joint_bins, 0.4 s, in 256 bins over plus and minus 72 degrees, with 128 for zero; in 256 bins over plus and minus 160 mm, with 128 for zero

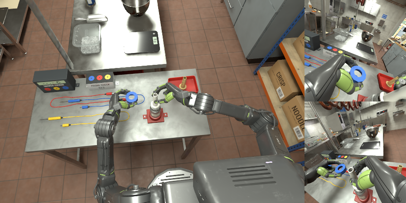R joints 58 21 -62 113 -143 60 -85, 461 121 215, -5 79 -62, 100 8 2, 15, tips 16 32 125, 24 62 125, 6 62 125, -10 43 56, -22 41 51. L joints 8 27 10 126 41 -72 62, 496 238 172, 39 -71 -58, -87 -49 1, 50, tips 15 -14 124, 24 -78 125, 7 -79 125, -10 -43 55, -22 -42 51. Torso joints 453. Base. Camera 66 168 995, 44 -3 -90, -10 -99 -1

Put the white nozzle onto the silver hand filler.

126 128 127 128 126 127 128 0 128 128 128 128 128 128 128 128 128 128 128 128 128 128 128 128 128 128 128 128 128 128 92 128 128 128 128 128 128 128 128 128 128 128 128 128 128 128 128 128 128 128
